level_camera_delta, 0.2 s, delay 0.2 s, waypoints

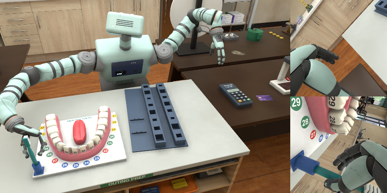R -396 637 538, 22 56 -80, 96 0 27, 29, tips 13 18 105, 18 60 106, 4 61 106. L 361 512 1055, 0 100 0, -26 -1 97, 81, tips 13 10 103, 18 -89 104, 3 -90 105. Base. Camera 733, 0 58 81, 100 0 0

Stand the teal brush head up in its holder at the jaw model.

R488453542500500500541t500480500i500521500m500520500 L501500500500500500500 B500500500
